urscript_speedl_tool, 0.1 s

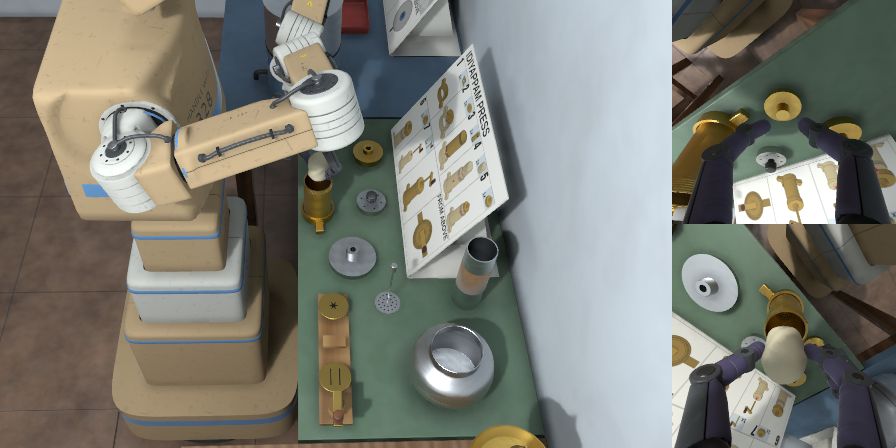R -3 1065 931, 9 99 11, -72 0 69, 39, tips 0 -28 146, 0 28 147. L -4 1156 1058, 26 95 -15, 48 0 88, 28, tips 0 23 146, 0 -22 147. Base. Camera 1219, 2 80 59, 100 -3 0

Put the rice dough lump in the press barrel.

speedl(in_tool([-0.002, -0.010, 0.000, 0.00, 0.00, 0.00]), a=5) # right
rq_move(206) # right
set_thumb([0.000, 0.000, 0.000]) # right
set_index([0.000, 0.000, 0.000]) # right
speedl(in_tool([0.000, 0.000, 0.000, 0.00, 0.00, 0.00]), a=5) # left
rq_move(198) # left
set_thumb([0.000, 0.000, 0.000]) # left
set_index([0.000, 0.000, 0.000]) # left
set_base([0.000, 0.000, 0.00])
